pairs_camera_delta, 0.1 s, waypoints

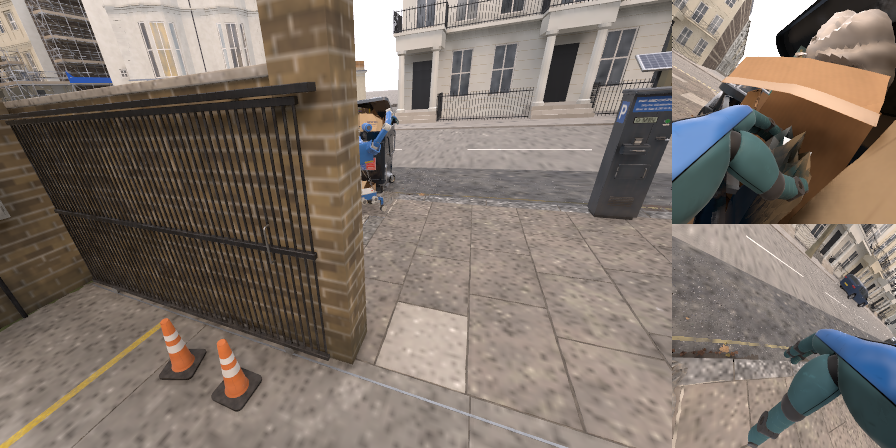R 879 -1507 4230, 8 90 42, 91 -24 34, 96, tips 15 -12 123, 21 106 124, 4 106 125. L 337 -1742 5136, 21 -35 91, 96 25 -12, 52, tips 15 -13 124, 21 -78 126, 4 -83 125. Base. Camera 1051, -8 -90 -43

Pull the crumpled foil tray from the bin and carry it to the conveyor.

R: position x=+0 y=+0 z=+0 rotation rx=+0.1 ry=+0.0 rz=+0.0 thumb thumb_x=+0 thumb_y=+0 thumb_z=+0 | L: position x=+16 y=-15 z=-40 rotation rx=+10.8 ry=-4.7 rz=+3.0 grip=-15 thumb thumb_x=+1 thumb_y=-17 thumb_z=-2 index index_x=+0 index_y=+10 index_z=-1 middle middle_x=+0 middle_y=+7 middle_z=-1 | base forward=+0 left=+0 turn_left=+0.0
